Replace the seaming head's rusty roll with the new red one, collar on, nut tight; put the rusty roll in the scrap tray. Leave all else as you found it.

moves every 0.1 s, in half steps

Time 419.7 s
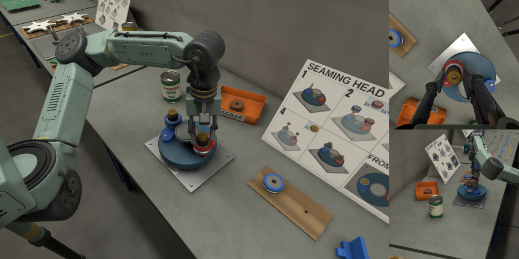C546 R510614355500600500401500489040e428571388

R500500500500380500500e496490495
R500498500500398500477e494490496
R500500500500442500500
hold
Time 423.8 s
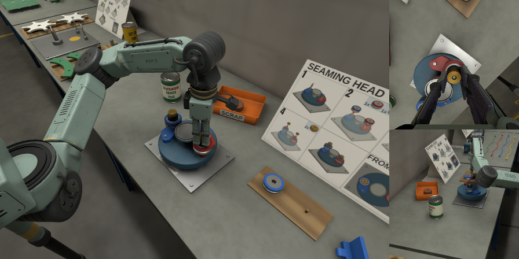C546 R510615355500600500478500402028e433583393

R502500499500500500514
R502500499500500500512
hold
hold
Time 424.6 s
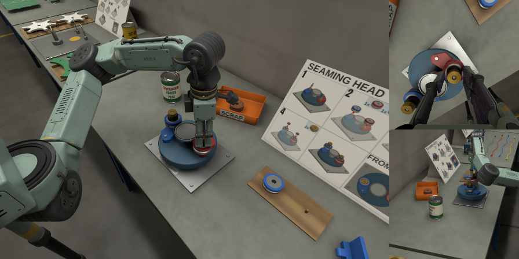C546 R510615355500600500518500402040e431578391

R500500500500386500500
R500500500500384500500e489476489
R500498500500384500500e493486494
R500500500500384500500e495494498
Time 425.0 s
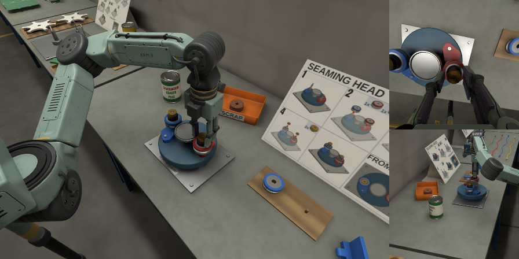C546 R510615355500600500585500447040e428571388

R500500500500384500500e501504502
R500500500500386500500e498500501
R500500500500384500500e498498501
R500500500500384500500e501504502
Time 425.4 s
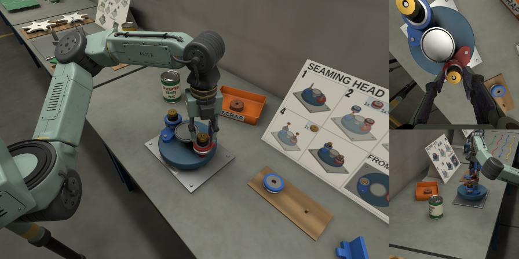C546 R510615355500600500598500519040e428570388

R500500500500384500500e499498498
R500500500500382500500e499498498
R500500500500384500500e501504502
R500500500500384500500e501504502
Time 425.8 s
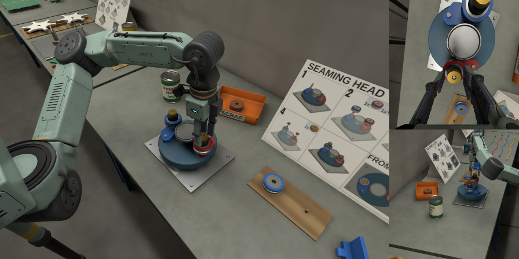C546 R510615355500600500542500591040e428571388

R500500500500382500500e503502501
R500500500500382500500e500500500
R500500500500384500500e499496498
R500500500500386500500e503502501
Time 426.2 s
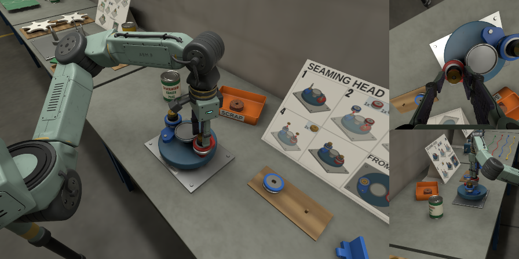C546 R510615355500600500469500595040e428571388

R500500500500384500500e500498500
R500500500500384500500e499498498
R500500500500382500500e503504501
R500500500500384500500e500498500
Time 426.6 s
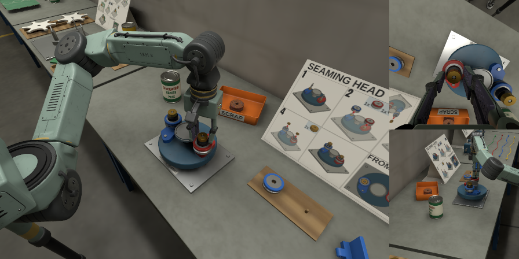C546 R510615355500600500405500530040e428571388

R500500500500386500500e499496498
R500500500500384500500e497496499
R500500500500402500477e500502500
R500500500500446500500
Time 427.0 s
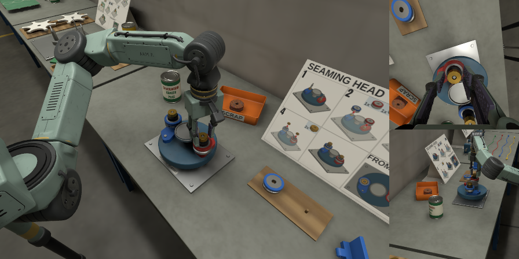C546 R510615355500600500412500453039e428570388

hold
hold
hold
hold
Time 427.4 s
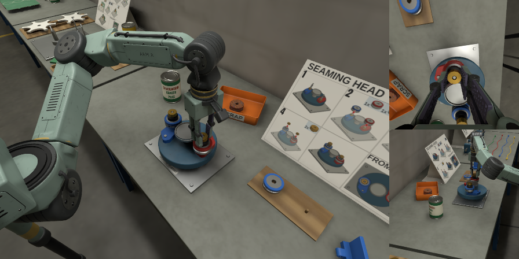C546 R510615355500600500416500446028e428570388

hold
hold
R500500500500518500500
R500500500500560500500
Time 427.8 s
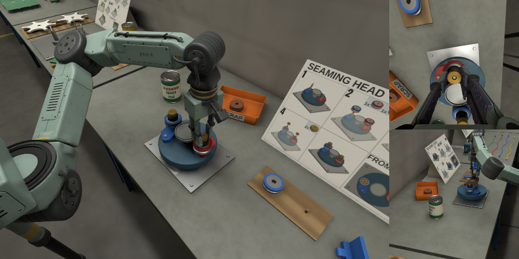C546 R510615355500600500414500449028e428571388

R500500500500598500500
R500500500500614500500e520546518
R500500500500616500500e507520508
R500500500500616500500e501504502
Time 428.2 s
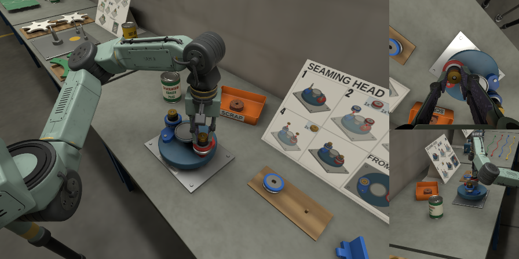C546 R510615355500600500401500513028e431579391

R500500500500616500500e500502500
R500500500500616500500e497498499
R501500502500616500500e501506502
R501500502500616500500e500500500
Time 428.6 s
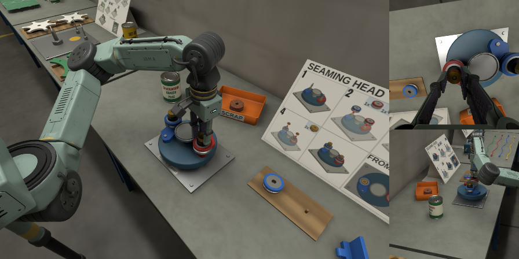C546 R510615355500600500453500588028e431579391

R501500502500618500500e501504502
R501500502500616500500e500500500
R501500502500614500500e499496498
R501500502500614500500e503504501
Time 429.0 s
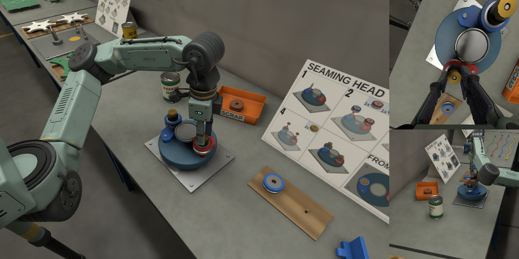C546 R510615355500600500526500597028e431579391

R501500502500616500500e500498500
R501500502500618500500e503504501
R501500502500616500500e502500499
R503500501500618500500e497490497
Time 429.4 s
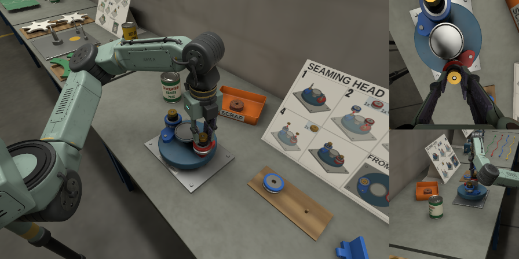C546 R510615355500600500593500536028e431580392

R500500500500476500500e500500500
hold
hold
hold
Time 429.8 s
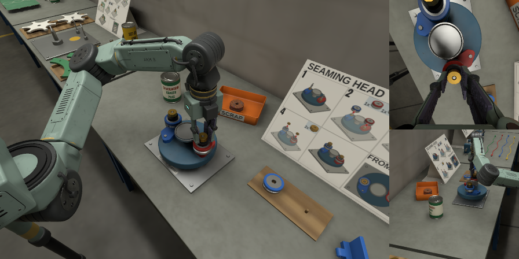C546 R510615355500600500590500544028e431580392

hold
R500500500500512500500
R500500500500526500500e497494499
R500500500500534500500e492482495
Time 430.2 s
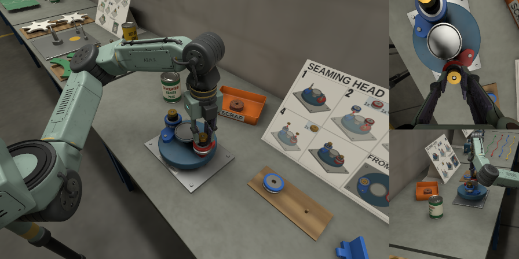C546 R510615355500600499592500538028e431580392

R498500501500534500500
R500500500500524500500
hold
R500500500
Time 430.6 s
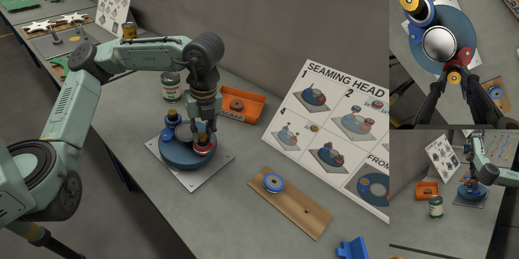C546 R510615355500600499597500524028e431579392

hold
R500500500500502500518
hold
hold
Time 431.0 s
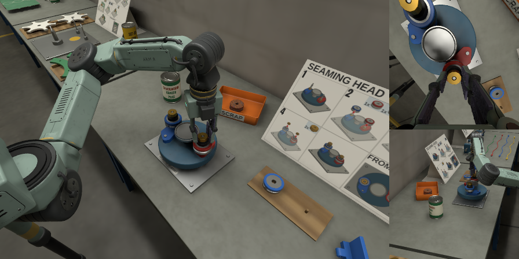C546 R510615355500600499597500524035e431579392

hold
hold
hold
R500496500
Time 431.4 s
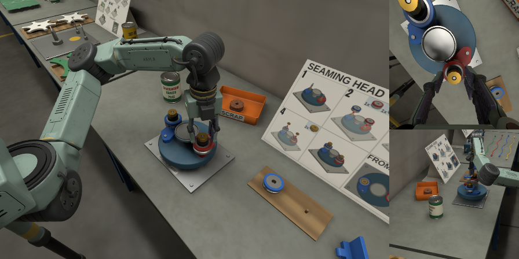C546 R510615355500600499597500523046e431579392

R500482500
R497466499500500500511e501478491
R494448496e499468487
R487436488500500500530e497464486
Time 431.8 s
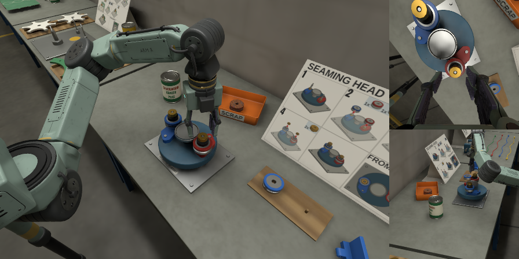C546 R509607354500600499597500523056e431575390

R464440469e487468488
R444452449500500500533e472472489
R431466439e466476490
R434478440501500502523e471482492
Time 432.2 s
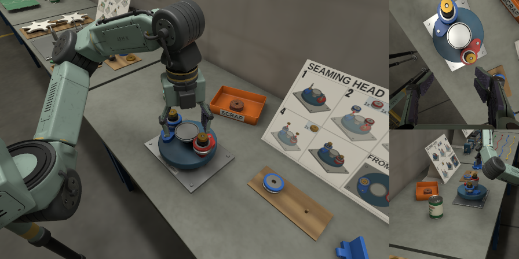C546 R497597344501600500597499523091e426569388

R448490456e476488494
R467496470
R481500484
hold
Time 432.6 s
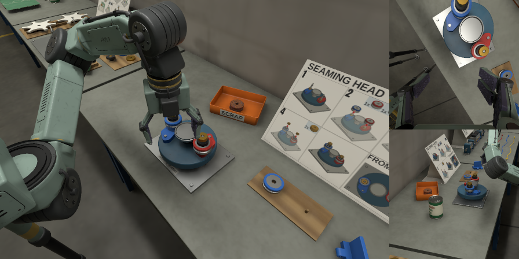C546 R491596338500600500597500523100e422567387

R500500500
hold
hold
hold
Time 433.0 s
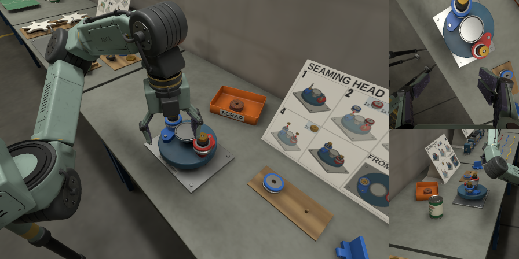C546 R491596338500600500597500523100e422568387

hold
hold
hold
hold
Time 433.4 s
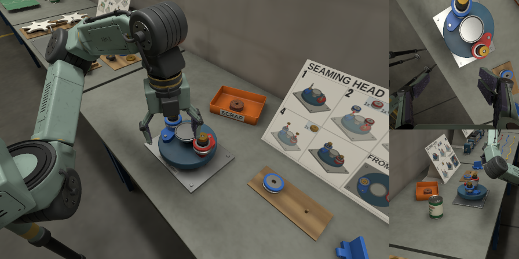C546 R491596338500600500597500523100e422568387

hold
hold
hold
hold
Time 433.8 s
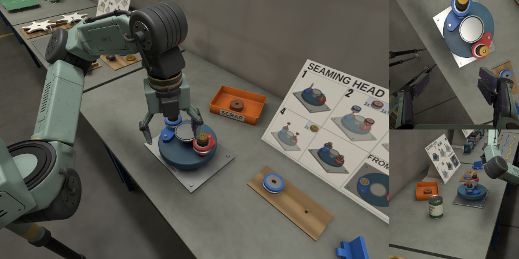C546 R491596338500600500597500523100e422568387

done
